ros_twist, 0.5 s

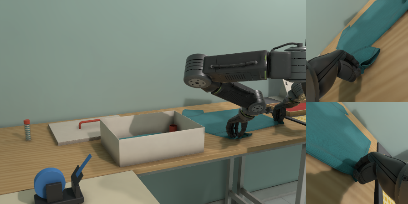R 492 -174 11, 0 0 -100, 100 -1 0, 0, tips 14 40 99, 18 50 103, 3 51 102, -10 53 102, -23 56 92. L 406 137 11, 0 0 -100, -100 1 0, 0, tips 15 -39 99, 18 -51 103, 3 -52 103, -10 -54 102, -23 -56 92. Base. Camera -622 994 492, 88 -40 -25, -41 -91 0

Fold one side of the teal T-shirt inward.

right_twist: {linear: {x: 0.009, y: 0.001, z: -0.002}, angular: {x: 0.00, y: 0.00, z: 0.00}}
right_gripper: {position: 0.000}
right_thumb: {thumb_x: -0.001, thumb_y: 0.006, thumb_z: 0.000}
right_index: {index_x: -0.001, index_y: -0.010, index_z: -0.001}
right_middle: {middle_x: 0.001, middle_y: -0.009, middle_z: 0.000}
right_ring: {ring_x: 0.000, ring_y: -0.010, ring_z: 0.000}
right_little: {little_x: 0.000, little_y: -0.010, little_z: 0.000}
left_twist: {linear: {x: 0.010, y: 0.000, z: -0.003}, angular: {x: 0.00, y: 0.00, z: 0.00}}
left_gripper: {position: 0.000}
left_thumb: {thumb_x: 0.000, thumb_y: -0.006, thumb_z: -0.001}
left_index: {index_x: 0.000, index_y: 0.008, index_z: -0.002}
left_middle: {middle_x: 0.000, middle_y: 0.008, middle_z: -0.001}
left_ring: {ring_x: 0.000, ring_y: 0.008, ring_z: 0.000}
left_little: {little_x: 0.000, little_y: 0.008, little_z: 0.000}
cmd_vel: {linear: {x: 0.000, y: 0.000}, angular: {z: 0.000}}
